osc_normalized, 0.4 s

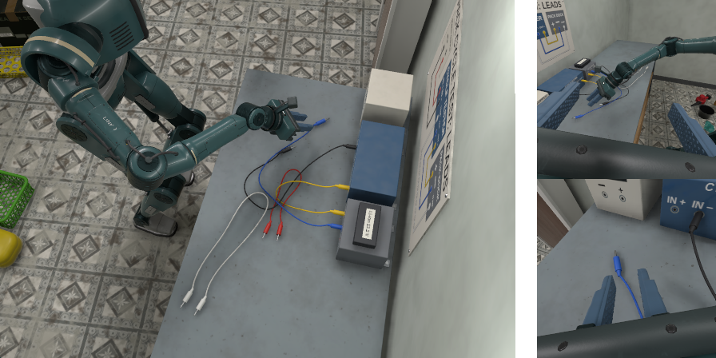R 614 -56 887, 62 49 -61, 62 -79 0, 29. L 372 218 1183, 26 -94 -22, -96 -22 -20, 110. Base. Camera 711 -874 2043, -12 47 -88, 97 23 -1

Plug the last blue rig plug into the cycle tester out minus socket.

[0.088, 0.147, -0.107, -0.012, -0.004, 0.029, 0.48, 0.000, 0.000, 0.000, 0.000, 0.000, 0.000, -1.00, 0.000, 0.000, 0.000]
